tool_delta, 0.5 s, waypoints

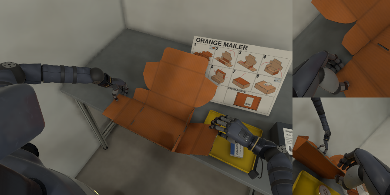R 229 719 399, -52 62 58, -56 -77 32, 21, tips 15 30 124, 22 65 125, 4 65 125, -13 67 122, -27 68 110. L -194 797 662, -4 99 -12, -64 -12 -76, 39, tips 15 -20 124, 21 -74 125, 4 -74 125, -13 -75 122, -28 -77 109. Base. Camera 1675, -6 78 63, 100 7 0

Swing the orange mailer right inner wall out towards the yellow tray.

R500500483501500500507t500496500i500503500m500502500r500502500l499503500 L499502501499500500499t500500500i500499500m500501500r500499500l500500500 B500500500
